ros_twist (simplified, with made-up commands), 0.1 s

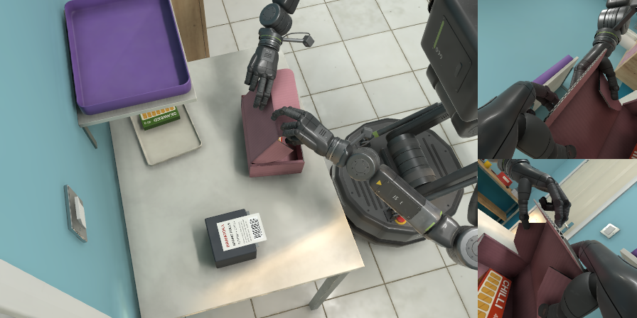R 590 -69 158, 40 46 -79, 27 77 58, 60, tips 17 8 125, 23 83 125, 7 83 125, -10 41 62, -21 39 56. L 562 56 197, 63 -48 -61, -28 59 -76, 63, tips 16 -7 125, 23 -86 126, 7 -85 125, -10 -40 66, -21 -39 59. Base. Camera 809 612 1249, -10 -43 -90, -97 25 -2

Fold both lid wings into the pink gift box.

right_twist: {linear: {x: 0.000, y: 0.000, z: 0.000}, angular: {x: 0.00, y: 0.00, z: 0.00}}
right_gripper: {position: 0.059}
right_thumb: {thumb_x: -0.001, thumb_y: -0.015, thumb_z: 0.000}
right_index: {index_x: 0.000, index_y: 0.000, index_z: 0.000}
right_middle: {middle_x: 0.000, middle_y: 0.000, middle_z: 0.000}
right_ring: {ring_x: 0.001, ring_y: 0.006, ring_z: 0.014}
right_little: {little_x: 0.000, little_y: 0.000, little_z: 0.000}
left_twist: {linear: {x: -0.013, y: -0.017, z: -0.004}, angular: {x: 0.15, y: -0.11, z: -0.26}}
left_gripper: {position: 0.063}
left_thumb: {thumb_x: -0.017, thumb_y: 0.003, thumb_z: -0.011}
left_index: {index_x: 0.000, index_y: 0.000, index_z: 0.000}
left_middle: {middle_x: 0.000, middle_y: 0.000, middle_z: 0.000}
left_ring: {ring_x: 0.000, ring_y: 0.000, ring_z: 0.000}
left_little: {little_x: 0.000, little_y: 0.000, little_z: 0.000}
cmd_vel: {linear: {x: 0.000, y: 0.000}, angular: {z: 0.00}}
